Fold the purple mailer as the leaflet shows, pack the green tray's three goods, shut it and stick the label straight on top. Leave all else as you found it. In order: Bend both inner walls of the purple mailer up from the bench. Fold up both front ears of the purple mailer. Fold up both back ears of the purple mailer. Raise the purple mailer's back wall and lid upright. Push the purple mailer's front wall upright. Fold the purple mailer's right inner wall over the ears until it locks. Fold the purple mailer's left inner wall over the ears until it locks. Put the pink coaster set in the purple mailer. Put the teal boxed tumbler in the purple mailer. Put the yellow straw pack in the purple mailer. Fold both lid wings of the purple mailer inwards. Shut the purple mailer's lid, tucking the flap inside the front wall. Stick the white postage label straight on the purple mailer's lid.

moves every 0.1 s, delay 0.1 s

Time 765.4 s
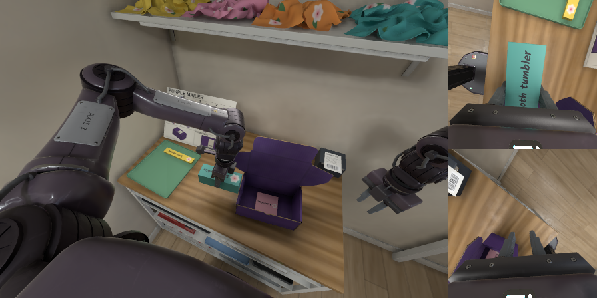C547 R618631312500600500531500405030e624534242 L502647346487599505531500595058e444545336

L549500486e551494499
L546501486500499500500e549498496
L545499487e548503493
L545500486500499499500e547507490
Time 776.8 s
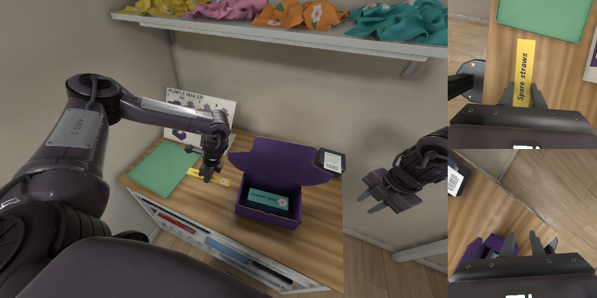C547 R618631312500600500531500405030e624534243 L492650349484598506533500594034e439548336

L547497482e551494506
L549500483e552494503
L550500485500499499500e555494498
L551500486500498499500e554494494
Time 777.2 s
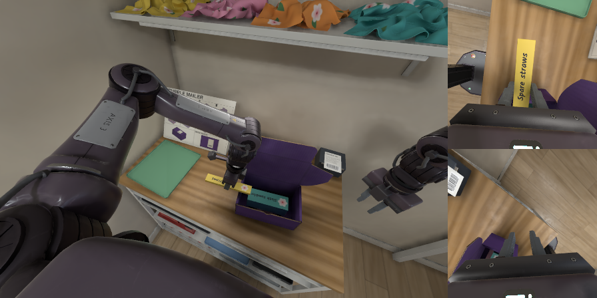C547 R618631312499600500531500405030e624535243 L511651342483598506532500595034e455546338

L549500486
L549500486500499500500
L549500486e549505484
L549500486500499499500e551501478
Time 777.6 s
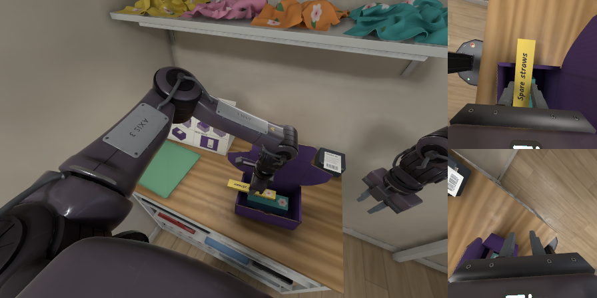C547 R618632312499600500531500405030e623535243 L536651336483598505529500596034e483547332

L546500487500499499500e546503476
L528500491
hold
hold
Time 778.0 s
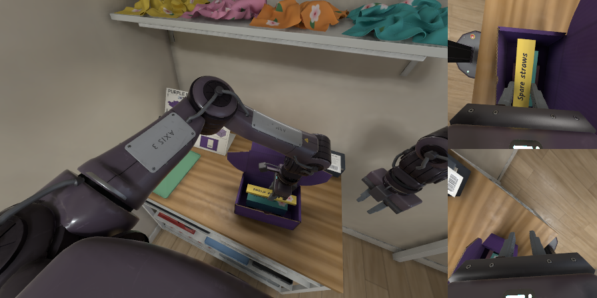C547 R617632312499600500531500405030e622535243 L549651333483598505528500596034e495547326

L496499501
L498501501500500500490
L500511503
L501522506
